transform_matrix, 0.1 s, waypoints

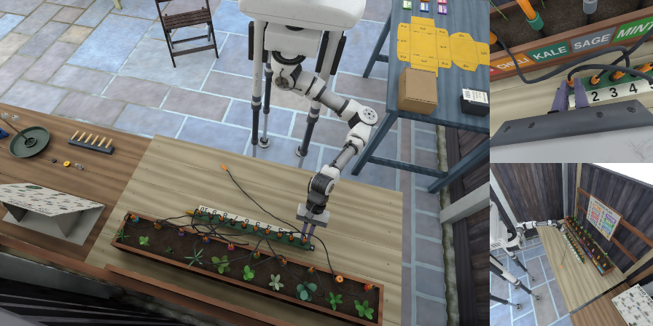R 805 225 92, 64 -2 -77, -2 -100 0, 12. Base. Camera 1146 114 1151, -48 -16 -86, -29 96 -2
matrix: 0.768 -0.020 0.640 0.805 -0.013 -1.000 -0.015 0.225 0.640 0.003 -0.768 0.092; gripper: 0.012
base: 0.000 0.000 0.000

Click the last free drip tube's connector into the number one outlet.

matrix: 0.748 -0.020 0.664 0.803 -0.028 -1.000 0.002 0.225 0.664 -0.021 -0.748 0.086; gripper: 0.000
base: 0.001 0.000 -0.001
